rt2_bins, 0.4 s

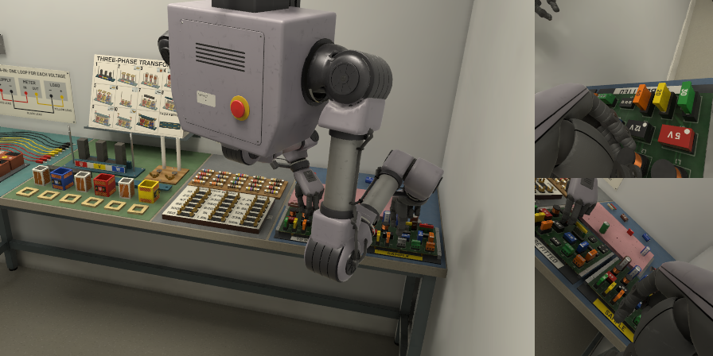R 368 -215 159, 1 0 -100, 81 58 1, 17, tips 15 24 124, 22 69 126, 5 43 74, -11 40 66, -27 38 59. L 477 146 28, 2 -1 -100, 32 95 0, 13, tips 15 -31 124, 22 -60 125, 5 -58 125, -12 -43 55, -28 -40 51. Base. Camera -793 -660 844, 72 55 -42, 62 -79 3

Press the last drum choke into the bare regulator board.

0 128 128 128 128 128 128 209 128 128 128 128 128 128 128 128 128 128 128 128 128 128 128 127 128 125 128 128 128 255 128 127 127 128 128 128 128 128 128 128 128 128 128 128 128 128 128 128
